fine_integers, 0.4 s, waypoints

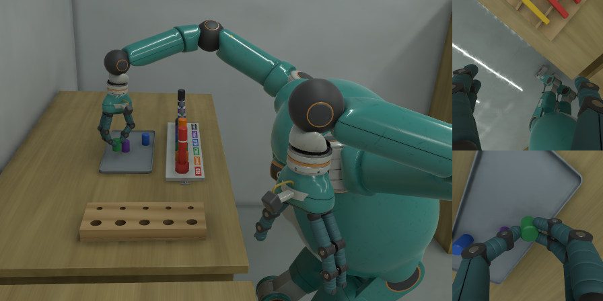R 576 -299 62, 4 1 -100, 83 56 4, 14, tips 0 -16 144, 12 15 146, -12 16 146. L 239 498 215, 0 0 -100, 57 -82 0, 126, tips 0 75 145, 12 -74 147, -12 -74 147. Base. Camera 434 1098 653, -12 -91 -40, -99 11 5
57631,-29906,6233,14549,27528,400,1400,0,-1580,14442,1152,1498,14587,-1152,1562,14626,23941,49787,21469,-29997,-9332,4,12610,0,7513,14545,1151,-7407,14654,-1152,-7407,14654,0,0,0

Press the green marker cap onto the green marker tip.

45819,-33042,14711,11594,28898,432,0,0,559,13407,1151,-33,13944,-1152,-204,13850,23923,49777,21476,-29995,-9332,1,12610,0,7513,14545,1151,-7407,14654,-1152,-7407,14654,-11,-1,-1
